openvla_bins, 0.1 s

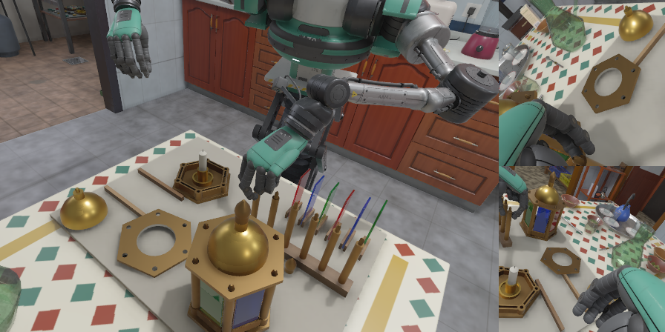R -252 -235 725, 15 84 52, 4 52 -85, 30, tips 15 24 124, 21 69 126, 4 69 125, -12 70 122, -28 72 109. L 17 45 583, -11 79 60, 82 -26 50, 16, tips 15 -30 124, 24 -62 126, 6 -60 126, -10 -40 66, -21 -39 59. Base. Camera 515, 10 -80 -60

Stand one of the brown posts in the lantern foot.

128 128 128 128 128 128 79 128 128 128 128 128 128 128 128 128 128 128 128 128 128 128 128 128 128 128 128 128 17 128 126 128 128 129 128 128 130 128 128 128 128 128 128 128 128 128 128
